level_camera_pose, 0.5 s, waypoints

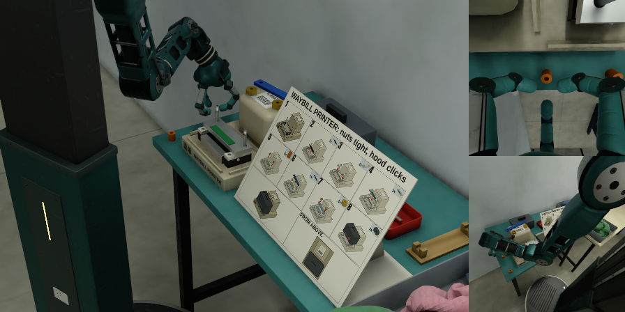R -58 939 1643, 0 100 0, -100 0 1, 32, tips 0 -24 136, 21 12 136, -21 12 137. Base. Camera 994, 0 55 83, 100 0 0
R486735661500600500400500501032t500500500i500500500m500500500 B500500500

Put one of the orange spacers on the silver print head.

R486742661500600500400500501032i501500501m500501500
